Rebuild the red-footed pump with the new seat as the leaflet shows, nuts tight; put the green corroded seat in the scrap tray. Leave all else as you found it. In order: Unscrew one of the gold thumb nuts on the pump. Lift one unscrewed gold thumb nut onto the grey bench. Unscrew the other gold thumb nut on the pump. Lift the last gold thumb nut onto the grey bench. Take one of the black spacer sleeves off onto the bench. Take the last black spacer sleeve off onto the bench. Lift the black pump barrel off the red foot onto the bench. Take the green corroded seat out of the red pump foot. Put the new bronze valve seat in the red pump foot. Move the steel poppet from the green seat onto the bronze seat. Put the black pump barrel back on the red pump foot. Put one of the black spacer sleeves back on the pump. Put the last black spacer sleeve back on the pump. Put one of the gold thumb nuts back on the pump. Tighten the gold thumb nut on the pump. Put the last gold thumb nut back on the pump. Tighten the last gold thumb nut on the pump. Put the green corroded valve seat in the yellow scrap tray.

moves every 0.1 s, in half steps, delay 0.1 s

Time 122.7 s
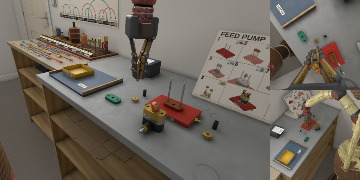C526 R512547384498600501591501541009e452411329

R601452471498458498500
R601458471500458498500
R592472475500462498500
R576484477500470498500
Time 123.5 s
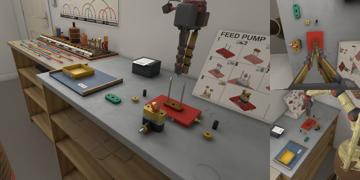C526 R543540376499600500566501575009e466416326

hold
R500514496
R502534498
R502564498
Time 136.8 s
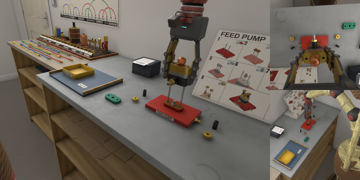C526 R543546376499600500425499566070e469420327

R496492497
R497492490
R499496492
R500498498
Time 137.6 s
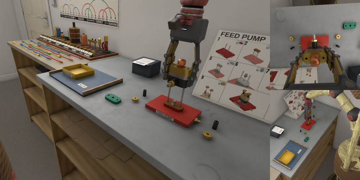C526 R543548376499600500425499566070e469420327

R500504496
R500520496
R500542496
R500554498
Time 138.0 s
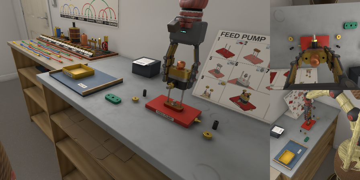C526 R543551376499600500425499566070e470422328

R498558498
R498552498
R500532498
R500516496
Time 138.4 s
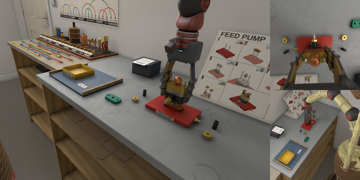C526 R543564376499600500425499567070e474428331

hold
R498492498
R498490498
hold
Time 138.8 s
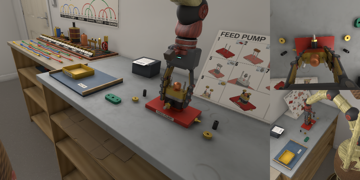C526 R543568376499600500425499567070e475430331

R500496498500500500515
hold
hold
hold
hold
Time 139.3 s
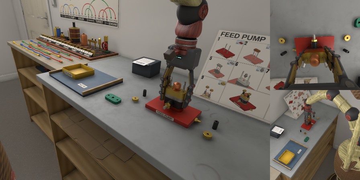C526 R543567376499600500425499567072e476430332

hold
hold
hold
R498498496
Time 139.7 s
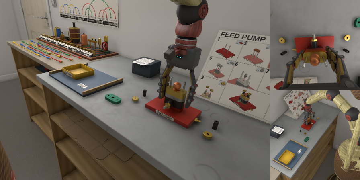C526 R543568376499600500425499567085e476430332

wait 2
R500480496
R500460496
R500430496
R498412496
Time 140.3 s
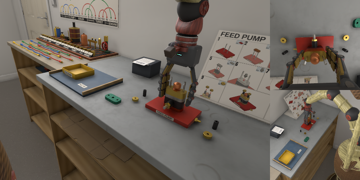C526 R543564376499600500425499566085e474428331

R498402498
R500408496500502500460
R513426488500512500460
R527450476500526502460
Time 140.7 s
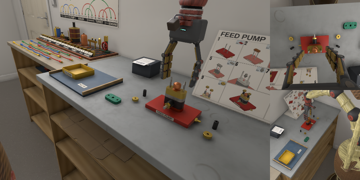C526 R543546376500600500426500567085e468419327

R552476461500548502500
R572496445500568500500
R585518435500580500460
R586532433500582500460
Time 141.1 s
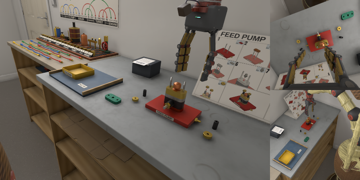C526 R553540369499600500451499587072e473420323

R575556440500572498461
R559578452498560498500
R536590467498540498500
R520586483500522498500
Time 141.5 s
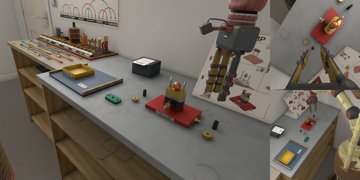C526 R569551357498600500502500600039e485431320

R507566491502510498500
R500540496
R498514498
R496504500
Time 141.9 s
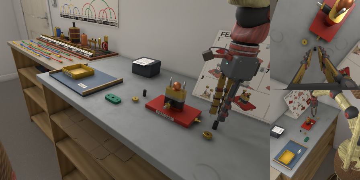C526 R573566355498600501514500599025e491440320

hold
hold
hold
hold
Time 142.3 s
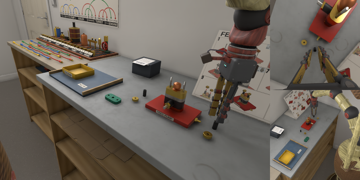C526 R572567355499600501513500599025e491440321

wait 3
R498506498
R498518498
R498524498
R500520498500500498500
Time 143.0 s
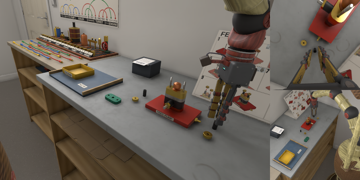C526 R572570355499600500513500599025e491441321

R500510498
hold
hold
R498496498500500500476
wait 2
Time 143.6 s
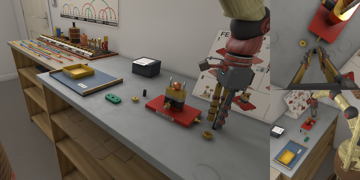C526 R572572355499600500513500599025e492443321

hold
hold
hold
hold
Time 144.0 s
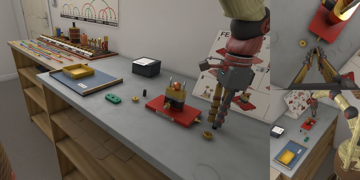C526 R572572355499600500513500599012e492443321

hold
hold
hold
hold
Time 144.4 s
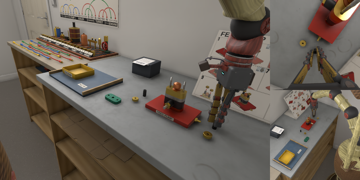C526 R572572355499600500513500599012e492443321

hold
R498488498
R498476498
R498460498
R496448500500502500500
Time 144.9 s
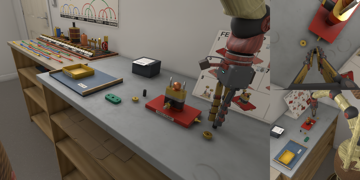C526 R572571355499600500513500599011e491442321

R485432508500514500500
R470424518500532500500
R452416532500552500500
R437414544500568502500
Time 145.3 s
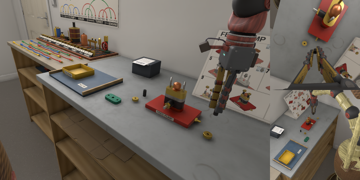C526 R570558356500600500524500597011e486434320

R427416549500578502500
R425424549500580502500
R433442545500572502500
R446462535500560502500
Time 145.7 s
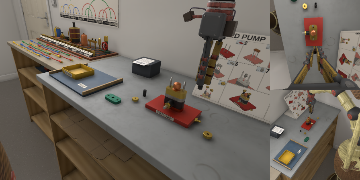C526 R556541366500600500570500571011e474421322

R464490522500540502500
R481506510500522502500
R492508503
R498500498
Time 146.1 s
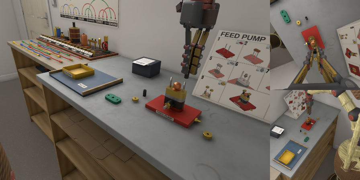C526 R547538372499600500589501546011e469418324

hold
hold
hold
hold
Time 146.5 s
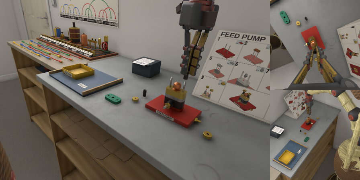C526 R547538372499600500589501545011e469418324

R501498496
hold
R500496496
hold
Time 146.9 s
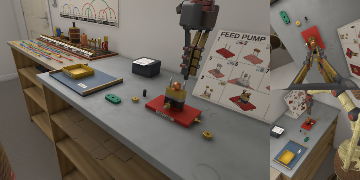C526 R547539372499600500589501545011e469418324

hold
R500502496
R500506496
R500510496
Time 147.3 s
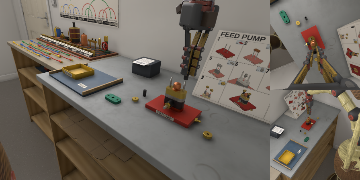C526 R547539372499600500589501545011e469418324

R500508496
R498508496
R498506498
hold
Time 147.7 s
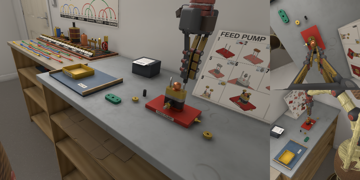C526 R547542372499600500589501545011e470419325

R500498498
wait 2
R501502494
R501506492
R500506498
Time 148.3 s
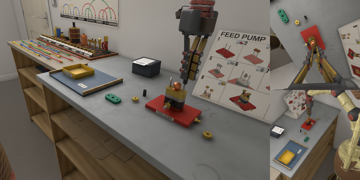C526 R548542372499600500589501545011e470419325

R499502506
R494500501
R493500495
R499500494
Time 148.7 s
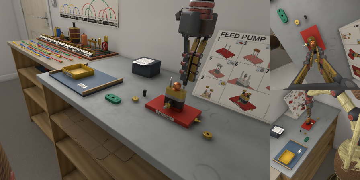C526 R547543372499600499589501545011e470420325

R504500498
R500500502
R492500501
R494500499
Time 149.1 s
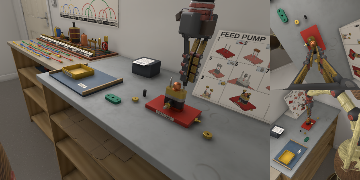C526 R548544372498600499589502545011e471420325

R498504498
R500504498
hold
hold
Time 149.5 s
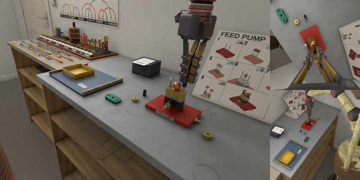C526 R547545372499600500589501545011e471421325

hold
R500506498
R500518498
R498524498
R500518498502502500513
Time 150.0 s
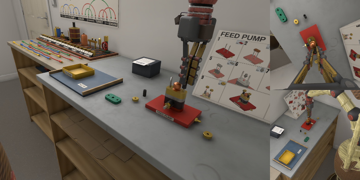C526 R547547372499600500589501545011e471422326

R498508498
hold
hold
hold
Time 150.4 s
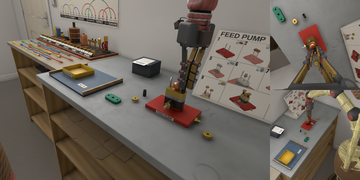C526 R547550372499600500590501545015e472423326

hold
hold
hold
hold
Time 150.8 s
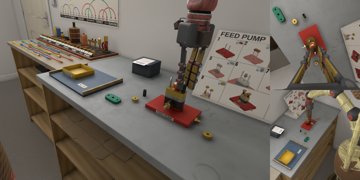C526 R547550372499600500590501545025e472423326

R500488498
R500478498
R500462496
R496454499
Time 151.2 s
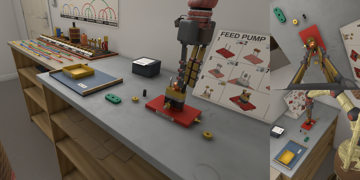C526 R547548372499600500590501545025e472422326

R487452508
R473462524
R452480548
R432502567
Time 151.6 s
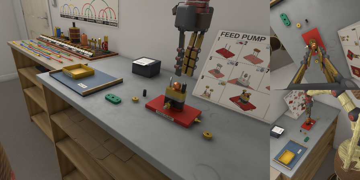C526 R544539376499600501590500544025e468418325

R421524578
R421536580
R426554572
R435570560
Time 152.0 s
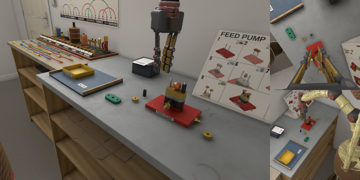C526 R528545393499600500590501545025e462418333

R453584544
R471586528
R487566512
R494540501
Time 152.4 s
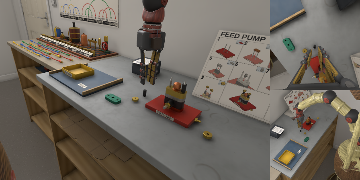C526 R519563401499600499590501544025e462426342

R498516496
hold
hold
R498508500
